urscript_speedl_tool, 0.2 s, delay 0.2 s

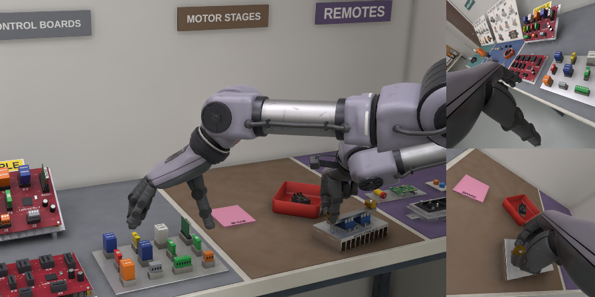R 234 550 1233, 0 100 0, -7 0 100, 17, tips 15 31 124, 22 61 124, 5 64 124, -12 43 56, -28 40 51. L -73 447 970, 0 100 0, 99 0 -17, 96, tips 15 12 123, 26 -105 124, 5 -106 125, -16 -106 122, -40 -102 103. Base. Camera 1483, 1 32 95, 100 -2 0

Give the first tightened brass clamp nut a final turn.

speedl(in_tool([-0.001, -0.001, 0.000, 0.01, 0.00, 0.28]), a=5) # right
rq_move(251) # right
set_thumb([0.000, 0.000, 0.000]) # right
set_index([0.000, 0.000, 0.000]) # right
set_middle([0.000, 0.000, 0.000]) # right
set_ring([0.000, 0.000, 0.000]) # right
set_little([0.000, 0.000, 0.000]) # right
speedl(in_tool([0.000, 0.000, 0.000, 0.00, 0.00, 0.00]), a=5) # left
rq_move(0) # left
set_thumb([0.000, 0.000, 0.000]) # left
set_index([0.000, 0.000, 0.000]) # left
set_middle([0.000, 0.000, 0.000]) # left
set_ring([0.000, 0.000, 0.000]) # left
set_little([0.000, 0.000, 0.000]) # left
set_base([0.000, 0.000, 0.00])
